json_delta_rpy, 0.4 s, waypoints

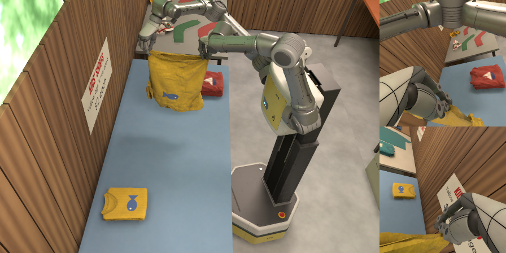R 698 -325 552, 0 1 -100, 84 55 1, 0, tips 21 62 128, 29 62 137, 5 46 130, -11 52 132. L 417 -235 550, 0 1 -100, -31 95 1, 0, tips 19 -50 133, 28 -56 136, 5 -40 129, -11 -51 131. Base. Camera 877 1109 1590, -19 -64 -74, -97 23 4

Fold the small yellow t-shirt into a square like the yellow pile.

{"right": {"position": {"x": -12.1, "y": -52.0, "z": 9.3}, "rotation": {"roll": -0.1, "pitch": 0.1, "yaw": -0.2}, "thumb": {"thumb_x": 2.5, "thumb_y": 24.8, "thumb_z": -18.1}, "index": {"index_x": -8.9, "index_y": -29.3, "index_z": -14.1}, "middle": {"middle_x": 0.1, "middle_y": -1.8, "middle_z": -1.1}, "ring": {"ring_x": 0.0, "ring_y": 0.7, "ring_z": 0.0}}, "left": {"position": {"x": -14.6, "y": -54.1, "z": 9.6}, "rotation": {"roll": -0.3, "pitch": -0.1, "yaw": 0.0}, "thumb": {"thumb_x": 5.6, "thumb_y": -39.1, "thumb_z": -25.3}, "index": {"index_x": -10.6, "index_y": 30.2, "index_z": -16.4}, "middle": {"middle_x": 0.1, "middle_y": 2.6, "middle_z": -1.8}, "ring": {"ring_x": 0.0, "ring_y": -0.5, "ring_z": 0.0}}, "base": {"forward": 0.0, "left": 0.1, "turn_left": 0.0}}
